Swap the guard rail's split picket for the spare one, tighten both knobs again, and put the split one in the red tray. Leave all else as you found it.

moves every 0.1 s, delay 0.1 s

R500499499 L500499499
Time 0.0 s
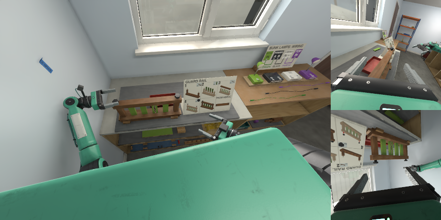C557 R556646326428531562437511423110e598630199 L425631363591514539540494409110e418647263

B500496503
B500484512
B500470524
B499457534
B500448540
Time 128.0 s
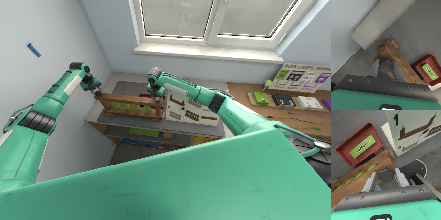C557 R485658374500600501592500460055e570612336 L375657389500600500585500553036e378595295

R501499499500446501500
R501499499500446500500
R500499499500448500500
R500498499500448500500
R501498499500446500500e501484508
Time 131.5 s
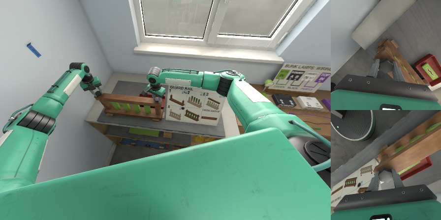C557 R485657374501600500414501552036e573591346 L375657389500600500585500552036e378595295

R499499499500528501500 L501500498500517500500
R499499498500521500500 L501500498500515500500
R499499499500510500500
hold
L500500499500504500500
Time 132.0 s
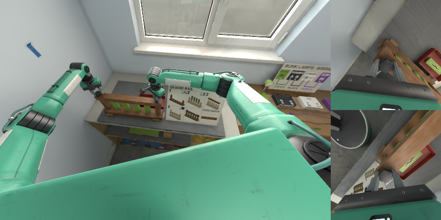C557 R485657374501600500428500570036e573592345 L375657389500600500591500541038e378595295

hold
hold
R500499499500504500524 L500500499500503500522
hold
hold
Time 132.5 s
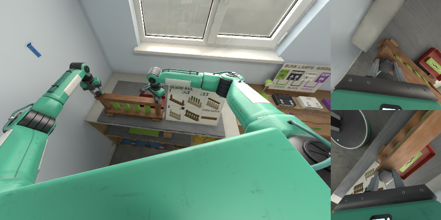C557 R485657375501600500429500570038e573592346 L375657389500600500592500540038e378594296

hold
R501497498 L502496498
R501489499 L502487498e499492503
R501479499501499501503 L501478499501498501500
R502467499505487502500 L500468499507489502503
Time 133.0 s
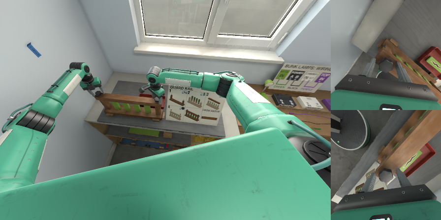C557 R485657374501600500431501572060e574592346 L376657389500600500593500538060e378593295

R503460496509473504509 L501462499513478503508
R509463485513463504500e528478501 L502464493518472503500
R516471475517456503508e537479497 L505471486520469501507
R520477469521454501500 L508483478522468498500
R521479468523456499500 L511489474523468496505
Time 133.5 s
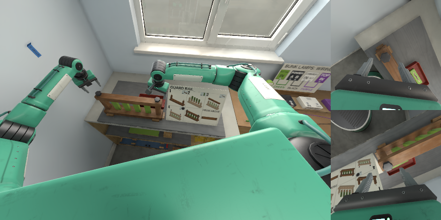C557 R489638369490598517404486526080e587582346 L376639386492597523571490570075e365594282

R518476472521462497500 L511487473525467494500
R513474478518470497500 L510480473527467491500
R507483487511483498500 L509475476525472489500
R503494495 L508474480521478490500
R501500500500500500500 L504484489513487494500
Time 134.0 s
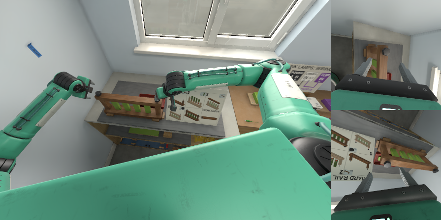C557 R496626357476588540408492461080e602574343 L382630373479580556520447582080e355602259

hold
hold
hold
hold
L501498498
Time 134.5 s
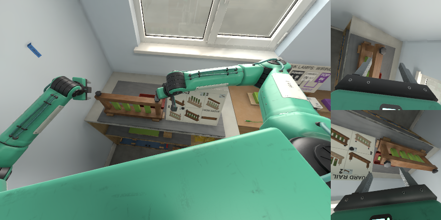C557 R497627357476588540408492461080e603574342 L383626370476574563507437577080e355603254

hold
hold
hold
hold
hold
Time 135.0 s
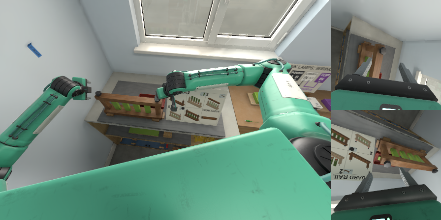C557 R497627357476588540408492461080e603574342 L383626370476574563507437577080e355603255

hold
hold
hold
hold
hold
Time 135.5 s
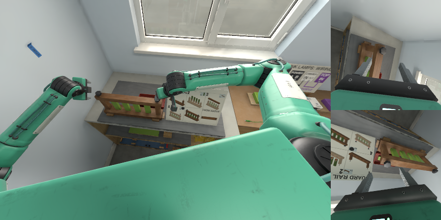C557 R497627357476588540408492461080e603574342 L383626370476574563508437577080e355603255

done
